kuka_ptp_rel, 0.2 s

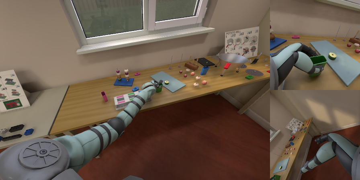R joints -9 48 69 140 -124 98 -111, 339 -407 343, 64 72 -29, 64 -70 -32, 81, tips 13 -10 103, 18 89 104, 3 90 105. L joints 48 12 -3 66 7 -51 103, 745 197 66, 63 -50 -60, -62 -78 0, 28, tips 13 -18 105, 18 -59 105, 4 -59 105. Torso joints 204. Base. Head 29 33. Camera 161 42 562, 62 41 -67, 48 -87 -9

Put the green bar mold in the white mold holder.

L: GRIP(10.3)
L: SET_thumb({thumb_x 0.1, thumb_y -2.0, thumb_z 0.0})
L: SET_index({index_x 0.0, index_y 2.7, index_z 0.0})
L: SET_middle({middle_x 0.0, middle_y 2.7, middle_z 0.0})
